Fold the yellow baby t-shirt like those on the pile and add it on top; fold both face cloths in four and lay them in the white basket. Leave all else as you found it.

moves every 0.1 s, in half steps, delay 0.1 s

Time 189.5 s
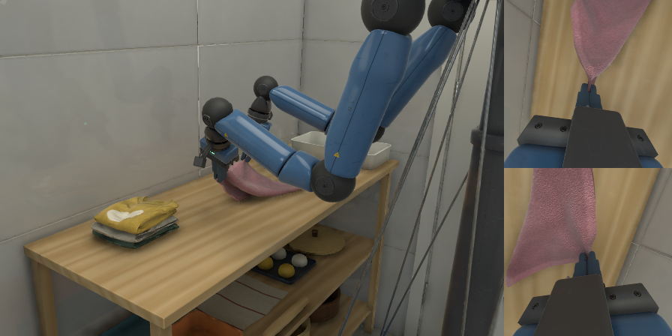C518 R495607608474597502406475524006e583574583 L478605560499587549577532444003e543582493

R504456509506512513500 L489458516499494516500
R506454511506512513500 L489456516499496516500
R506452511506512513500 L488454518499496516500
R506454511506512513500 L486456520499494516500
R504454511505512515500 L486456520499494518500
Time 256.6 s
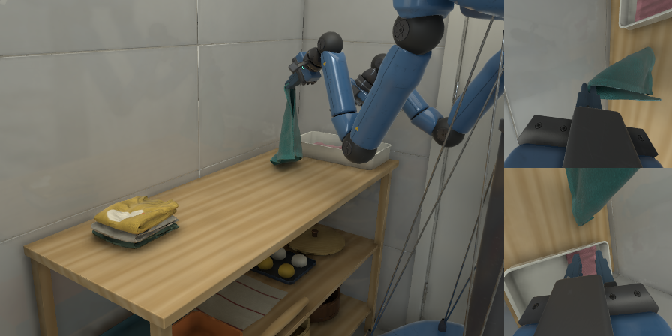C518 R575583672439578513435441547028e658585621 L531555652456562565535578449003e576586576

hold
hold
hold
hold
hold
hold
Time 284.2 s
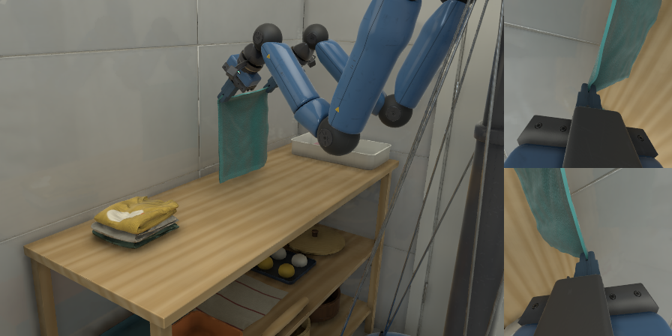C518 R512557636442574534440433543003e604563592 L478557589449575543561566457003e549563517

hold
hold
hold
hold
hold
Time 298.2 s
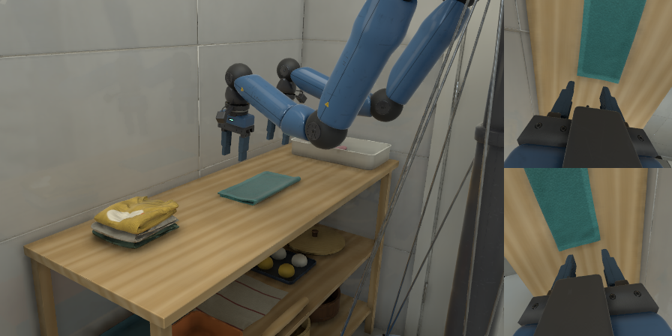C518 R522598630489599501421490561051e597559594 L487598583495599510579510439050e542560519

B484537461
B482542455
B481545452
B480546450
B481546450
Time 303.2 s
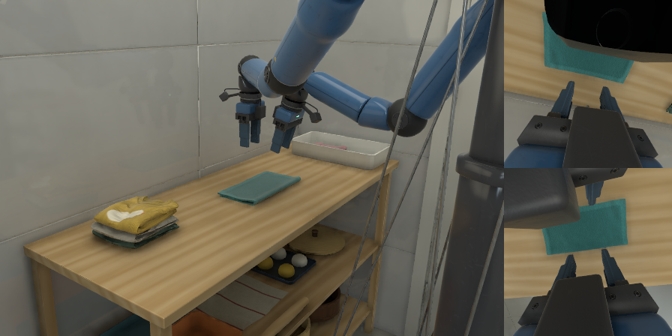C518 R521595596479596516555499584051e595557539 L499595608501600500446500416050e518531531

R493500495498506502500 L505500507
L502500502500502500500
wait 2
R500500500
hold
L502500500
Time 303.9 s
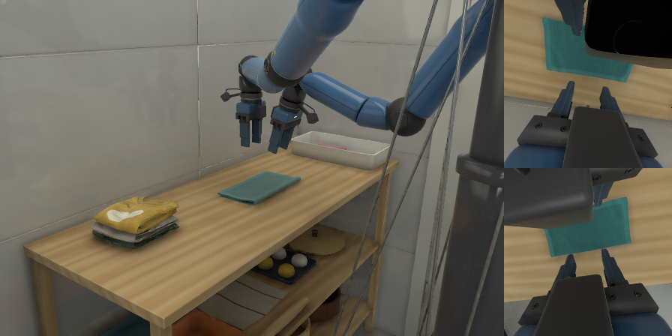C518 R519595595479596515558500582051e594557539 L499595610501600499442500418050e518527533

hold
L502498500
hold
hold
L500500500
R500508500e498508500 L500508500e500510498
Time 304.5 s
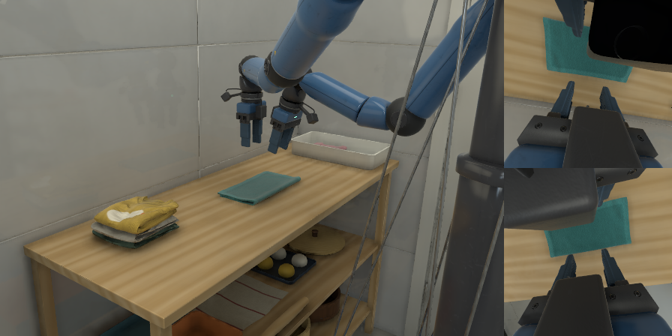C518 R519595596479596515558500582051e594557540 L500595610501600499442500418050e518527533

R500522500e498522500 L500520500e500526498
R500534500e498536500 L500536500e500540498
R500546500e500542500 L500546500e500544500
R500554500e500544498 L500554500e500542500
R500552500e500542498 L500552500e500540500
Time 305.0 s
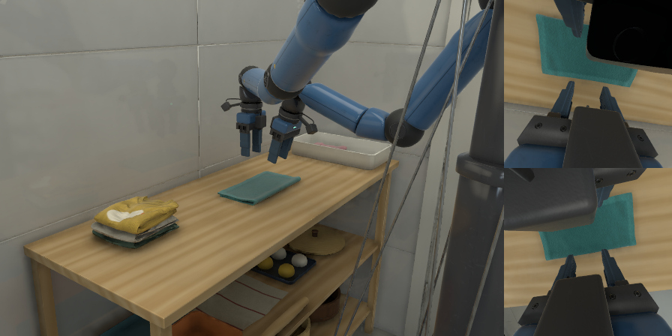C518 R519605596479597515558500582051e594564540 L500604610501600499442500418050e518534533

R500542500e500540500 L500542500e500542500
R500538498e500542500 L500538500e500542500
R500538498e500542500 L500538500e500544498
R500542500e500542500 L500542500e500544498
R500540500e500542500 L500542500e500544498
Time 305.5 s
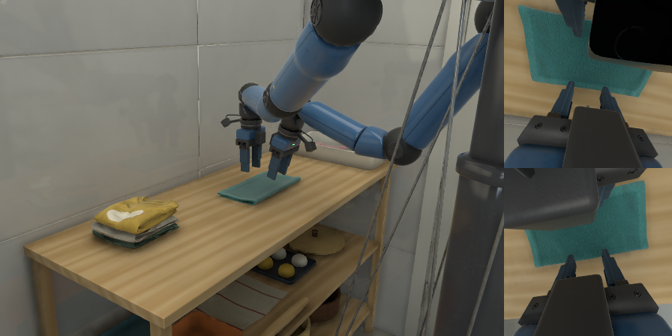C518 R519617595479597515558500582051e594575539 L500617610501600499442500418050e518546534

R502532500e498542502 L500534500e500546498
R500518500e498530502 L500518500e501536496
R500506500
hold
hold
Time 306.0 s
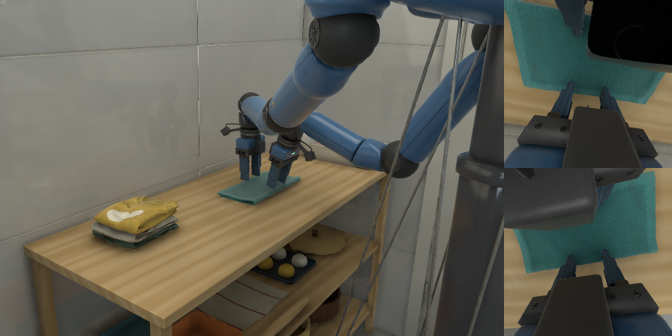C518 R519623596478596515558500582051e594584540 L500623610501600499442500418050e518555533

hold
hold
R500504500 L500506500
R500510500500502498500 L502514500
R502514502 L502520500502502500500
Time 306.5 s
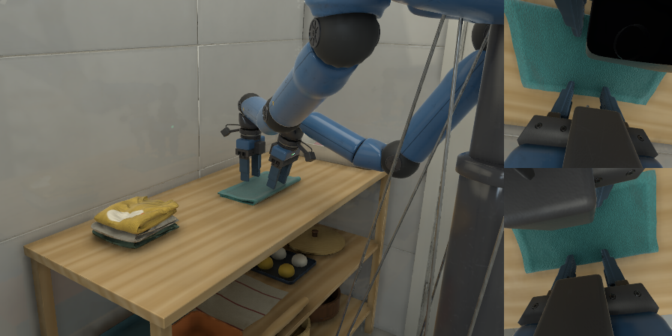C518 R519623596479597515558500582051e594584540 L500624610501600499442500418050e518555534

R501516504 L502524500
R502516502 L500522500
R500510500 L500514502
L500510500
R498504502
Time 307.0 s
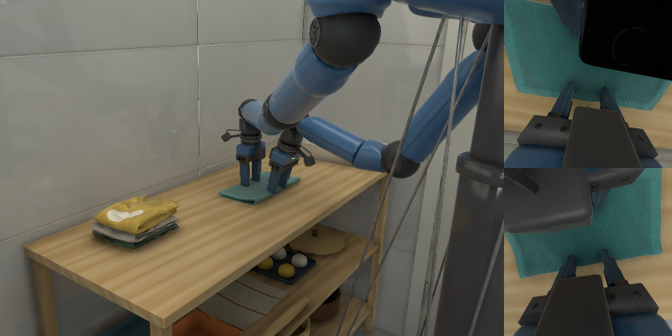C518 R519627596479597516558499581051e594584539 L500628610501600500442500419050e518553535

R497508504
R497508504498500500500
R500508502 L500510500
R500508502
hold
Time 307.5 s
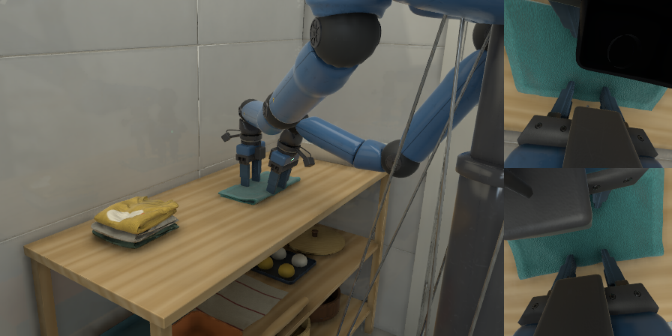C518 R519627596479597515558500581050e594584540 L500628610501600500441500419050e518553535

R500508502
hold
R500510502
R500510502500500500496 L500510500500500500496
R500508502
R500508502500500500496 L500512500500500498495
R500510502500500498497
L500510498498500500500
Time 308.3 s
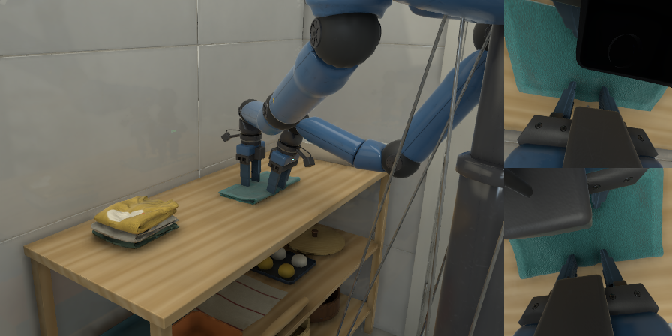C518 R519628596479597515558500581044e594584540 L500628610501600500442501419045e518553535

hold
R500510502500500500497 L500512498498500500495
R500508502
hold
hold
R500510502498500498495 L500510498500500500495
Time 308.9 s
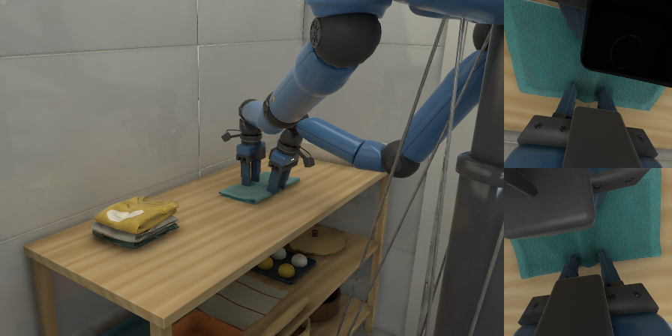C518 R519628596479597515558500581042e594584540 L500628610501600500442500419041e518552535

hold
L500512498
R500508500500500500500
R500508500500500500495 L500512498498500498495
R500510502
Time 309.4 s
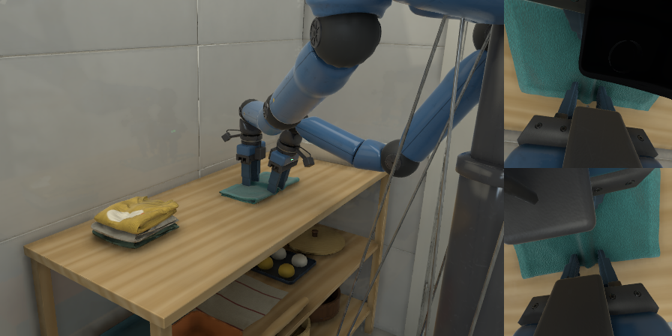C518 R519628596479597515558500581037e594584540 L500628610501600500442501419036e518553535

hold
hold
R502510502500500500495 L498512498498500500495
hold
hold
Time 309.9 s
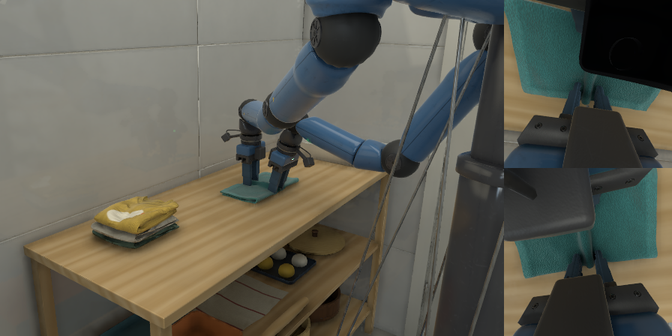C518 R519628596479597515558500581028e594584540 L500628610502600500442501419028e517552535

hold
R502510500498500498495 L500510498500500500495
hold
L500512498
hold
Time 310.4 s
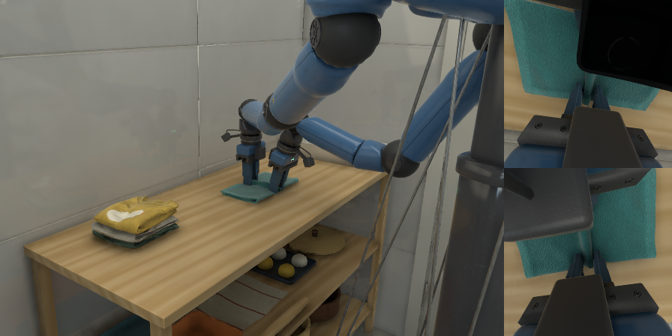C518 R519628596479597515558500581023e594584540 L500628610501600500442501419024e518553535

R500510502500500498495 L498512498498500500494
hold
hold
hold
R502510502500500500490 L500512498498500500490
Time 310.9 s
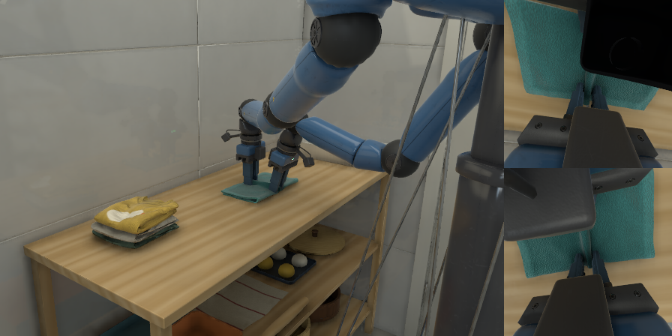C518 R519628596479597515558500581019e594584540 L500628610501600500442501419019e517552535

R502510502500500500490 L500512498498500500490
R502510500498500498494 L500514498500500500493
R500510500498500498494 L500514498500500500493
R500512502 L499516496498500500495
L499514496498500500495
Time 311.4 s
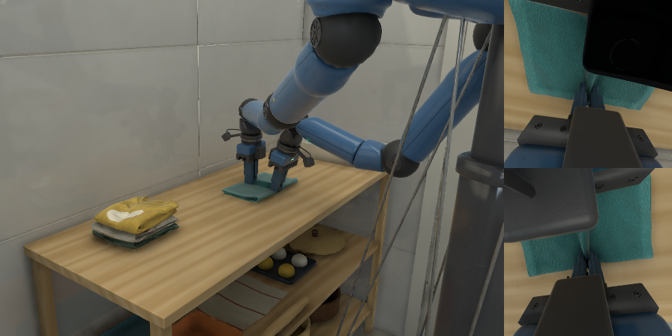C518 R519628596479597515558500581009e594584540 L500627611501600500442501419010e518553535

L498514498498500500495
R502510502 L498514498
hold
hold
L498512498
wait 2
R500506500 L498508498
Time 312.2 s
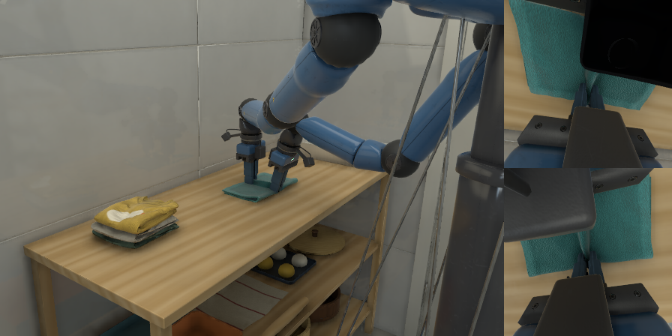C518 R519628596479597515558500581009e594584540 L500627610502600500442501419010e518553535

R500500500502502498500 L498504498500500500500
R502496500 L498500498
R502492500 L498494498502500500500
R502488500502500498500 L498490498
R500484500 L498486498
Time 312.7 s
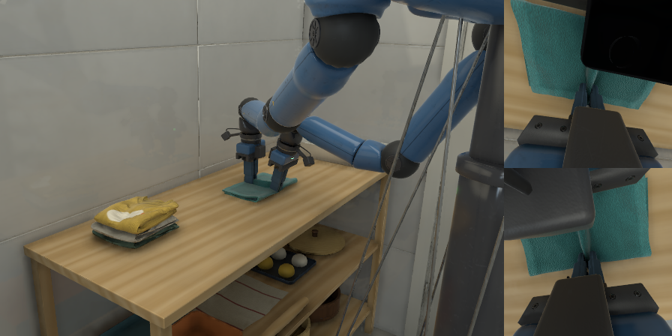C518 R519627596480597516559499581009e594584540 L500626610502600501442501419010e518555533

R500482500502500498500 L498484500502500498500
R502482500502500498500 L498482500
R502480500 L500480500
R502478498504500499500 L500478500502500500500
R502478498504500499500 L500478500504500499500
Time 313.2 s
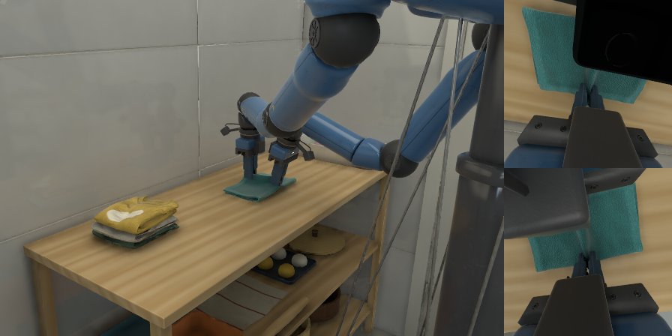C518 R519622597480596518558497581009e593584540 L500622610502600502442503419009e518557532

R502476498504500499500 L500476498505500497500
R502472500509500496500 L500472500507500495500
R502470500511500494500 L500470500509500494500
R502466500511500494500 L500468500509500494500
R504464499511500494500 L502466502512500492500
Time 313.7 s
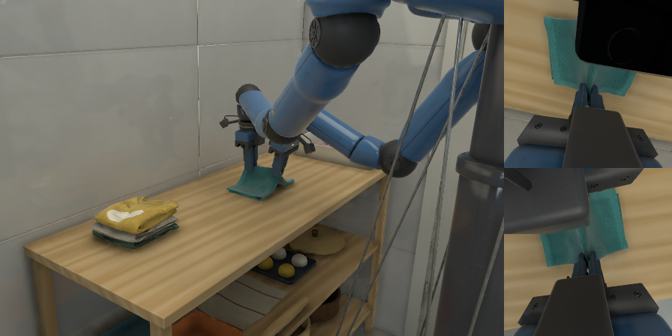C518 R519615597483595525558490581009e592583539 L500615610506600508442510419009e517561529

R504464501513500494500 L504464503512500492500
R506464501513498494500 L502464500512500492500
R506464501513498494500 L502462502512498492500
R504464501513500494500 L504462503512498492500
R504464501514500492500 L503464505512500492500
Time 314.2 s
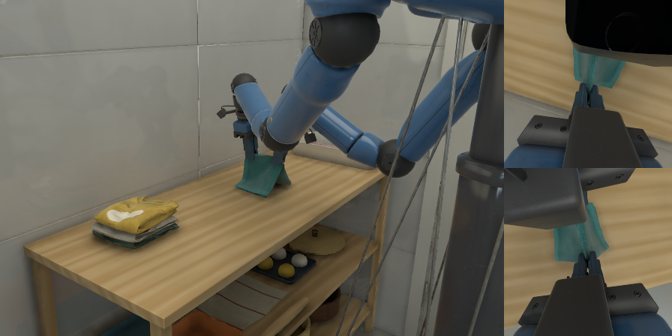C518 R521605597487593536557478579009e590583537 L501605610513598518443522421010e516565525

R506464501514500492500 L503466505512500492500
R506468503514500490500 L504468503514500490500
R506468503514500490500 L503470505514500490500
R506470503512500490500 L505470505512500490500
R507472503512500492500 L505472505512500492500
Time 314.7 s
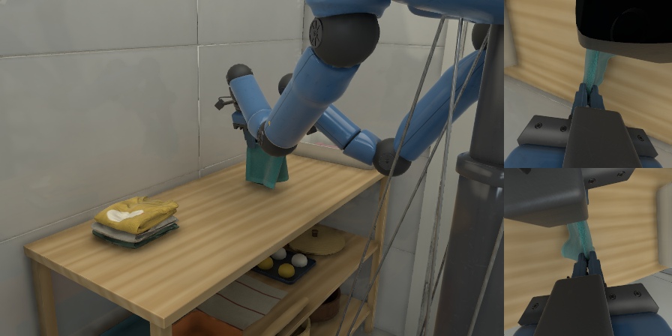C518 R522595598493588547555464576009e587582536 L502596611521594529446535424010e514567523

R507474503512500492500 L505474505512500492500
R506474503512500492500 L505476505512500492500
R506476503509500494500 L505476505511500494500
R506478503509500494500 L505478505511500494500
R506480503509500494500 L505480505509500494500
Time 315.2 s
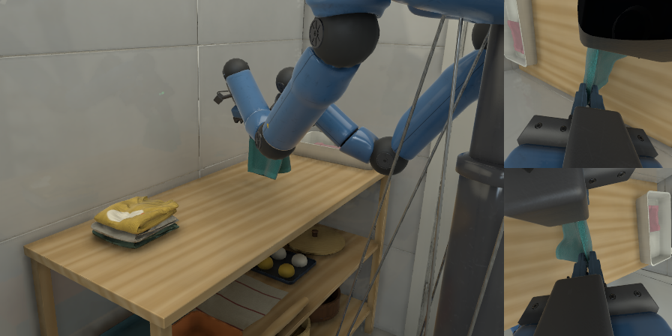C518 R523589599499583555552453572009e585581535 L504589612527589538448546428010e513568521

R506480503509500494500 L503480505507498493500
R506480503509500494500 L503482505507498493500
R506484501507500495500 L506484503507500495500
R504490501505500497500 L504490503507500497500
hold
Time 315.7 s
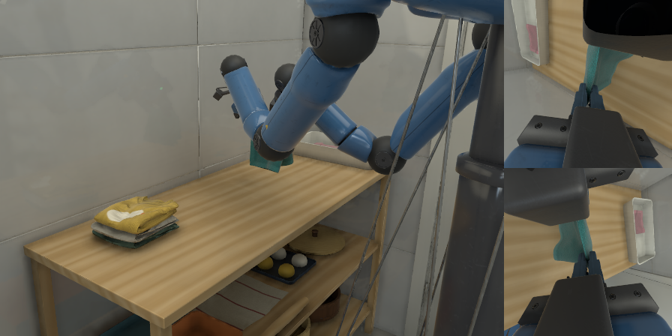C518 R524583600503579562549445568008e583580534 L505584614532584544451554431010e512569520

hold
hold
hold
hold
hold
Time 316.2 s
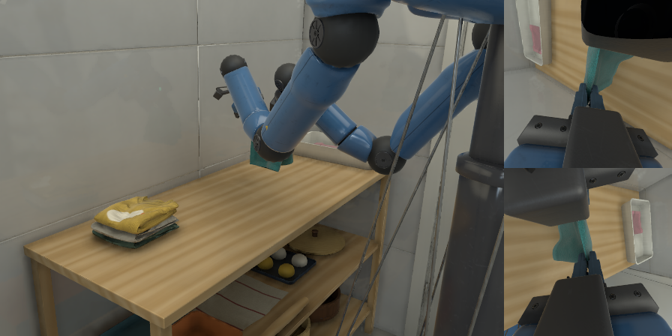C518 R524583600503578562549444567008e583580534 L505583614532583545452556432010e512569520

hold
L500498500500500500500
hold
hold
hold
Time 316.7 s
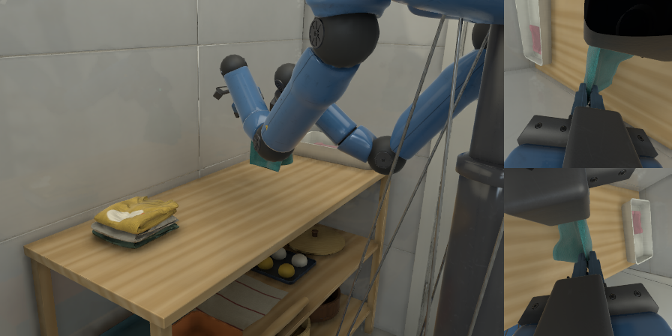C518 R524583600503578562549444567008e583580534 L505583614532583545452555432010e512569520

hold
hold
hold
hold
B501498500
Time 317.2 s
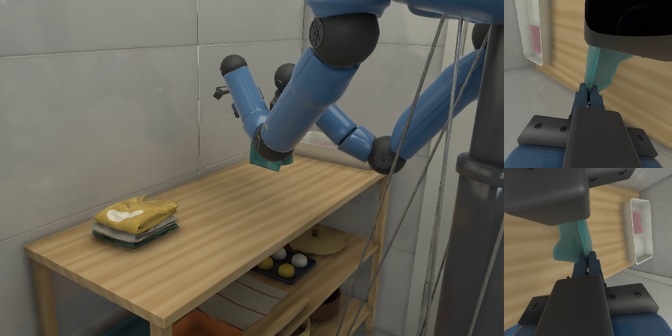C518 R524583600503578562549444567008e583580534 L505583614532583545452555432010e512569520

B502493500
B503484500
B505475500
B507466500
B508458499
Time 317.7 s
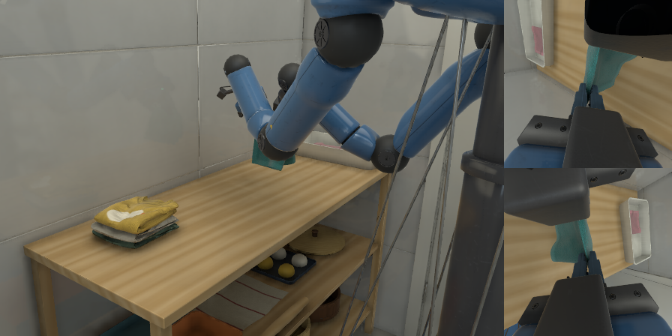C518 R528583604504578563548444567008e588580538 L509583617533583545452556432010e517569524

R506500503 B509451499
B511446500
B512441500
B512437500
B513435499
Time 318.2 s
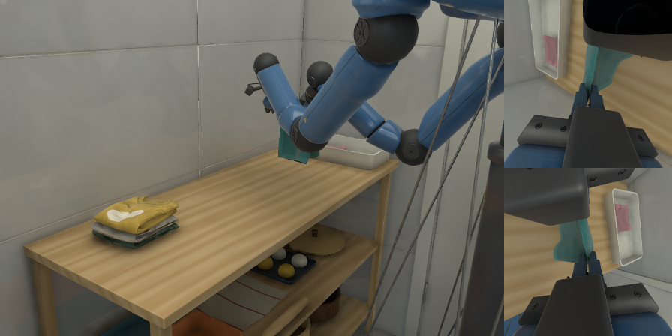C518 R551583622503578563549444567008e610580557 L531583636532583545452555432010e538569543

B513434499
B513433499
B513435500
B513437500
B512441500
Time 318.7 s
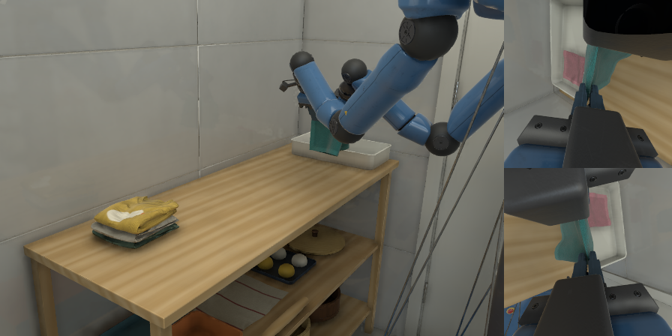C518 R580583647503578562549444567008e638580581 L560583661532583545452555432010e567569567

B511446500
B510452500
B508459499
B506467499
B505475500
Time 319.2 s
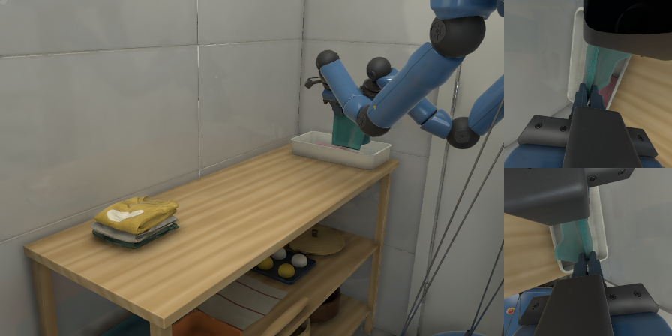C518 R602583666503578562549444567008e660580600 L583583680532583545451555432010e589569586

B503483500
hold
hold
hold
hold
